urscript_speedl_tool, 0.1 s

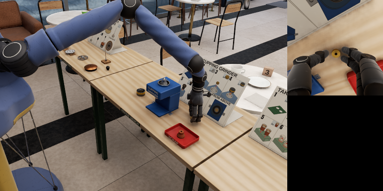R 304 877 1171, 0 100 0, 12 0 -99, 36, tips 0 -30 177, 15 28 178, -15 29 178. Base. Camera 1683, 1 53 84, 100 -2 0

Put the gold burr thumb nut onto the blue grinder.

speedl(in_tool([-0.006, -0.002, 0.000, 0.00, 0.00, 0.00]), a=5)
rq_move(194)
set_thumb([0.000, 0.000, 0.000])
set_index([0.000, 0.000, 0.000])
set_middle([0.000, 0.000, 0.000])
set_base([0.000, 0.000, 0.00])
